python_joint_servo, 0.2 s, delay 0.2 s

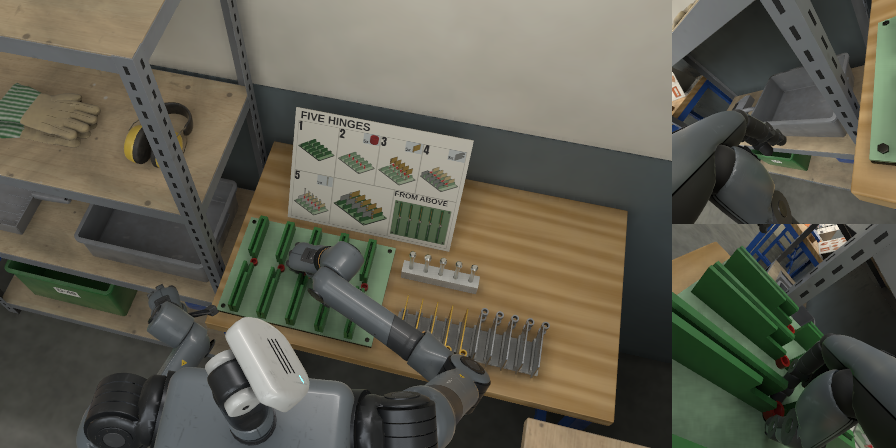R joints 28 30 -53 101 37 -50 -15, 538 17 30, 22 -3 -97, 32 95 5, 5, tips 17 29 124, 24 57 125, 6 44 65, -13 42 58. L joints -26 26 -20 132 -17 -79 60, 385 294 56, 0 0 -100, -82 -57 0, 96, tips 17 13 122, 29 -106 123, 6 -107 125, -18 -107 121. Torso joints 784. Base. Camera -193 -179 1537, 50 8 -86, 11 -99 -3
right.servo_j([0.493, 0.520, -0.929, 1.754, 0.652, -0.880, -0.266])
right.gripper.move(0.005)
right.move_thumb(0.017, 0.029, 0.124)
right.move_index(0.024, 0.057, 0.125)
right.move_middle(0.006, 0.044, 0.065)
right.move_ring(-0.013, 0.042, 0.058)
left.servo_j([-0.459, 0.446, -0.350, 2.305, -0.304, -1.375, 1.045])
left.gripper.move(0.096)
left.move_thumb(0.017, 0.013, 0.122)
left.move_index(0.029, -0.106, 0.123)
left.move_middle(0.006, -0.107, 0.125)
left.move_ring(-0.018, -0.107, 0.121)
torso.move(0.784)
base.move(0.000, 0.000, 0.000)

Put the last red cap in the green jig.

right.servo_j([0.493, 0.519, -0.931, 1.749, 0.653, -0.879, -0.267])
right.gripper.move(0.006)
right.move_thumb(0.017, 0.028, 0.124)
right.move_index(0.024, 0.058, 0.125)
left.servo_j([-0.457, 0.446, -0.349, 2.304, -0.302, -1.376, 1.044])
